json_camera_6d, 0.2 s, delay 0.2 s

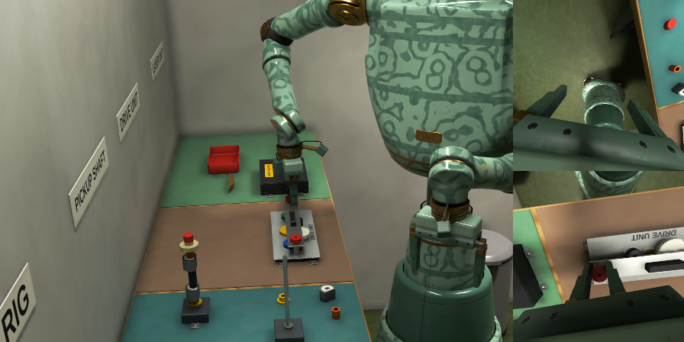R 97 72 1797, 8 93 37, 12 36 -93, 26. L 362 193 1289, 6 92 38, -82 -17 54, 110. Base. Camera 808, -6 -92 -38
{"right": {"position": [0.097, 0.072, 1.797], "rotation": [0.990, -0.115, 0.082, 0.118, 0.357, -0.927], "gripper": 0.026}, "left": {"position": [0.362, 0.193, 1.289], "rotation": [-0.566, 0.340, -0.751, -0.822, -0.172, 0.542], "gripper": 0.110}, "base": [0.000, 0.000, 0.000]}

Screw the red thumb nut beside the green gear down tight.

{"right": {"position": [0.089, 0.071, 1.800], "rotation": [0.650, 0.245, -0.720, -0.758, 0.284, -0.587], "gripper": 0.000}, "left": {"position": [0.361, 0.192, 1.291], "rotation": [-0.566, 0.340, -0.751, -0.822, -0.171, 0.543], "gripper": 0.110}, "base": [0.000, 0.000, 0.000]}
